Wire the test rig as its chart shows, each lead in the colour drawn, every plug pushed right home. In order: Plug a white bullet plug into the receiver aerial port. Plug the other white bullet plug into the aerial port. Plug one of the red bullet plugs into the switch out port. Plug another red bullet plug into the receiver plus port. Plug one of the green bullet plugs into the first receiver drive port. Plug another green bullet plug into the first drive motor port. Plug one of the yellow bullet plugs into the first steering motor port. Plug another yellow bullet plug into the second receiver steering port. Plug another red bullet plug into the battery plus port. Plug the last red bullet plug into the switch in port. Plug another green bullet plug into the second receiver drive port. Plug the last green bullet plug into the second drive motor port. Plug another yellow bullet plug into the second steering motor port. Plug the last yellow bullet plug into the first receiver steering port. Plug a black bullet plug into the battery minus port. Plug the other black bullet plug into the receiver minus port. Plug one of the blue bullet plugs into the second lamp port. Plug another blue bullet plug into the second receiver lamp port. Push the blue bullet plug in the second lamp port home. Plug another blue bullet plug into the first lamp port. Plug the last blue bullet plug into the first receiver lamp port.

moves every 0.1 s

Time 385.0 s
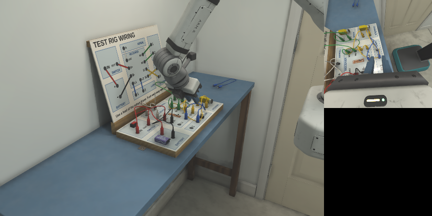C525 R527600477543575550576499435021e553479441

R507531505
R505524504
R503515503
hold
hold
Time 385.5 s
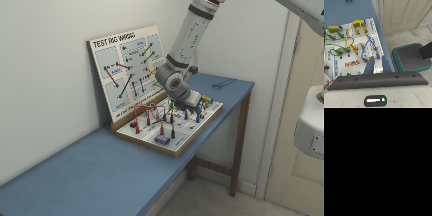C525 R529611479545575549575499434021e549486443

hold
hold
R502511502
R504521505
R505524507
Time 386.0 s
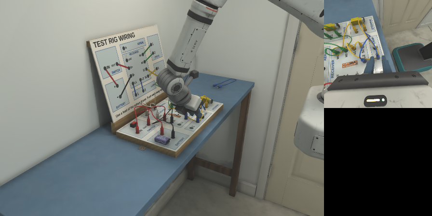C525 R530616480545575549575499434021e547489444

R504518507
R504511504
R502506502
hold
hold
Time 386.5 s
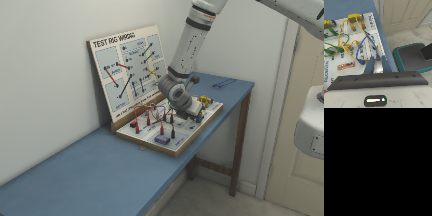C525 R531620482544575549575499434021e545493446

hold
hold
hold
R501500500500500500478
hold
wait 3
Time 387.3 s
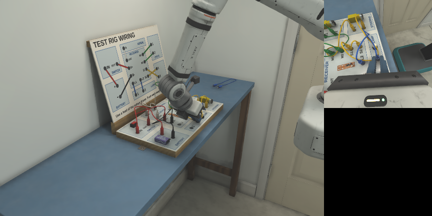C525 R531620482545575549575499434010e545493446

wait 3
R500496500
R500492500
R500487500
R500484500
R500488500
